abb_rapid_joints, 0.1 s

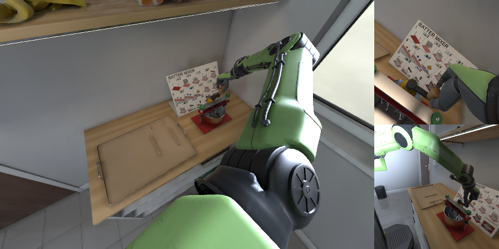R joints -56 111 57 29 115, 467 -650 222, -2 -1 -100, 100 -9 -2, 15, tips 14 25 124, 15 66 125, 7 45 70, -10 41 62. Torso joints 777. Base. Head -41 53. Camera 106 -49 725, 46 -40 -80, -65 -76 0
MoveAbsJ [-55.6,111.1,56.9,29.5,115.1], vmax, fine, tool0;
g_MoveTo 15.2;
Set_thumb [14.2,25.5,124.3];
Set_index [15.0,66.4,125.1];
Set_middle [6.9,45.0,69.5];
Set_ring [-9.9,41.0,62.0];
Set_torso [777.4];
Set_base [0.0,0.0,0.0];
Set_head [-40.8,52.7];

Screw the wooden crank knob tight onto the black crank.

g_MoveTo 18.7;
Set_thumb [8.2,24.0,124.3];
Set_index [21.0,68.9,125.1];
Set_middle [6.9,44.9,68.7];
Set_ring [-9.9,41.0,62.1];
